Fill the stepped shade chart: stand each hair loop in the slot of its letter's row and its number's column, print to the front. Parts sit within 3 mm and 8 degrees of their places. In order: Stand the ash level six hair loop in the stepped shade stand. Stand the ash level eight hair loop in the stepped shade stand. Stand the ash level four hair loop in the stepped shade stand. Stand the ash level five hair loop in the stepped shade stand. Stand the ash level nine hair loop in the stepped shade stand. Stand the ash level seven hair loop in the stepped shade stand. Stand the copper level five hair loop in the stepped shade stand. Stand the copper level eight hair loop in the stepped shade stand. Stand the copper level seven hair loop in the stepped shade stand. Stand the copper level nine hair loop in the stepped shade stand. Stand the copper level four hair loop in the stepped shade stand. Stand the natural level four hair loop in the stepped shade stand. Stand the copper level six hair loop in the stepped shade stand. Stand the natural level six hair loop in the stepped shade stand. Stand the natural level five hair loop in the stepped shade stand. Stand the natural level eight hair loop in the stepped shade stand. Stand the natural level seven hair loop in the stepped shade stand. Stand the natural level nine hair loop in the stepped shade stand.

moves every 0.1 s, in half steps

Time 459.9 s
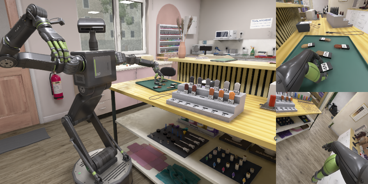C516 R416517439500600500581500441096t515488623i521606624m504606625r487607622l472604602e338515465 L551601673467584456419499559018t515476624i515430625m507456573r490460565l479461559e484543680

Lt500497500i500504500r500500501
L501500498i500502499
Lt500494498i500506498m500500498r500500498l500500499
Lt500490498i501510498m500500497r500500497l500500497
L501496496t500489497i501511497
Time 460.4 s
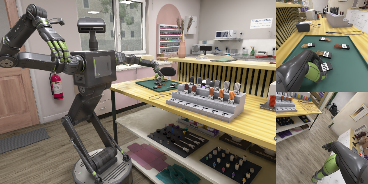C516 R416517439500600500581500441096t515488623i521606624m504606625r487607622l472604602e338515465 L551601673467584456419499559015t515474624i515433625m507456572r490460564l479461558e484543680

L502480491502500500500i502511498m500500497r500500497l501500497
L504462483504502501500t501489497m500500497r500500497l501499497
L508452459510504499500m500500497
L514448432516506498500m500500497r500500497l500500498
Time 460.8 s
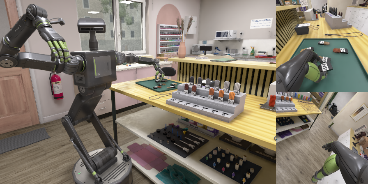C516 R416517439500600500581500441096t515488623i521606624m504606625r487607622l472604602e338515465 L552595669467586460420497560015t515474624i516433625m507456569r490460561l479460555e481540681

L516452411520510499500m500500497r500500497l500500498
L517460398522512498500
L514466393523512494500m500500497r500499498l500499498
L509472390523510492500
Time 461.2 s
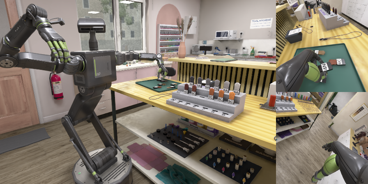C516 R416517439500600500581500441096t515488623i521606624m504606625r487607622l472604602e338515465 L555586649467592478425488566015t515474624i516433625m507456566r490460558l479460553e481535681

L506476389523512492500m500500497r500499498
L504478389524514490500
L503478390524512488500m500499498r499499499l500499499
L503480390521512486500
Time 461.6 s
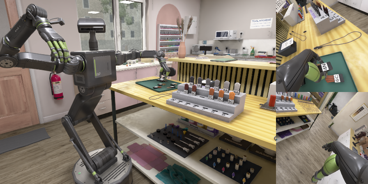C516 R416517439500600500581500441096t515488623i521606624m504606625r487607622l472604602e338515465 L557581625473596498431481570015t515474624i516433625m507456563r490459557l479459552e489532679

L503482390521512484500
L501482390520512482500r500498499
L501484390520512480500
L501484392519512479500
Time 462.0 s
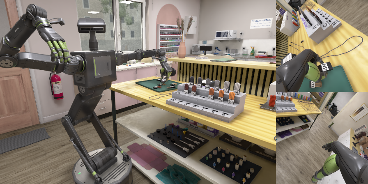C516 R416517439500600500581500441096t515488623i521606624m504606625r487607622l472604602e338515465 L558577599489598518435479573015t515474624i516433625m507455562r490457556l478459551e504532671

L501484392519512477500
L501484390520510474500
Re500502500 L501486390520508472500e584502408
L501486392518508473500
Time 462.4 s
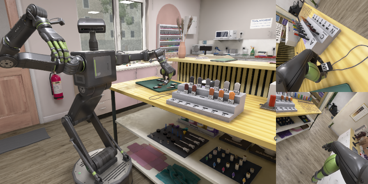C516 R416517438500600500581500441096t515488623i521606624m504606625r487607622l472604602e338516465 L559574575509594533437480575015t515474624i516433625m507455562r490457556l478459551e522533654

L504486394517508471500
L504488394517508469500
L504490394514506467500
L504496394514504467500
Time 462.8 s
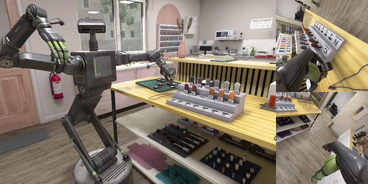C516 R416517438500600500581500441096t515488623i521606624m504606625r487607622l472604602e338516465 L561571554529586542436485576015t515474624i516433625m507455562r490457556l478459551e536533629

L505502393514502467500e526496369
L510508394514502467500t502490498i501512497e512496369
L515520399514502465500e503506375
L519536406512500466500e490516383
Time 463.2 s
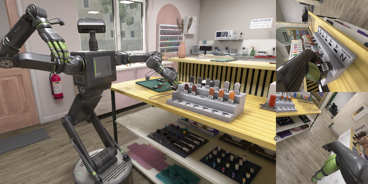C516 R416518438500600500581500441096t515488623i521606624m504606625r487607622l472604602e338516465 L565574528551568552434493575015t516474624i515433625m507455562r490457556l478459551e540533600

L523546420511498470500
L525554436510498475500
L521550462506500482500
L516540483502502491500
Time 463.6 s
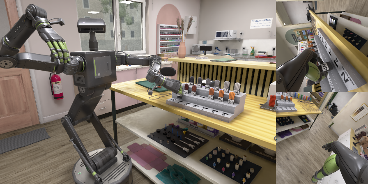C516 R416518438500600500581500441096t515488623i521606624m504606625r487607622l472604602e338515465 L570584516561556557432500573015t516474624i515433625m507455562r490457556l478459551e536539581

L510522498
L503508503
hold
hold
hold
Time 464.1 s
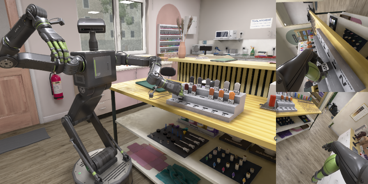C516 R416517438500600500581500441096t515488623i521606624m504606625r487607622l472604602e338516465 L571586516561555556433500574015t516474624i515433625m507455562r490457556l478459551e536541581

hold
L499498504
L500498506
L500496506
hold
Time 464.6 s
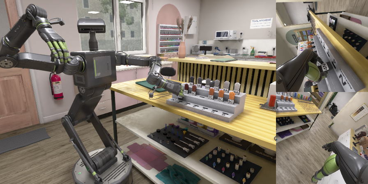C516 R416517438500600500581500441096t515488623i521606624m504606625r487607622l472604602e338516465 L571586516561556556433500574015t516474624i515433625m507455562r490457556l478459551e536541581

Lt500489498
hold
L499500502
L497504503502500500500
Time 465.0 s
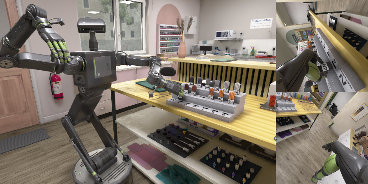C516 R416518438500600500581500441096t515488623i521606624m504606625r487607622l472604602e338516465 L571586516561556556433500574015t516474624i515433625m507455562r490457556l478459551e536541581

L497508503504502499500
L496510501
L497510503
L499510502
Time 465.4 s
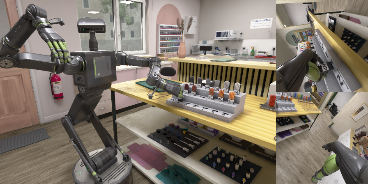C516 R416518438500600500581500441096t515488623i521606624m504606625r487607622l472604602e338516465 L570589516562554557433499574015t516474624i515433625m507455562r490457556l478459551e535542580

L500510502
L500508502
L499510504
L499514504
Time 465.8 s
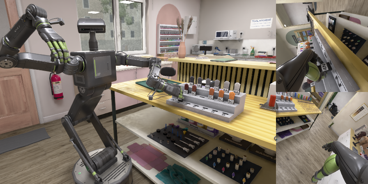C516 R416518438500600500581500441096t515488623i521606624m504606625r487607622l472604602e338515465 L570590516562554556433499574015t514473624i515432625m507455562r490457556l478459551e535543580

L497514505
L497512505
Lt505492499
hold
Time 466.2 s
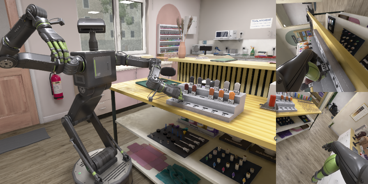C516 R416518438500600500581500441096t515488623i521606624m504606625r487607622l472604602e338515465 L570592516562554557433499574015t515473624i515432625m507455562r490457556l478459551e535544580

hold
Lt500489497
hold
Lt500495499i501506499
Lt500501500i500501500
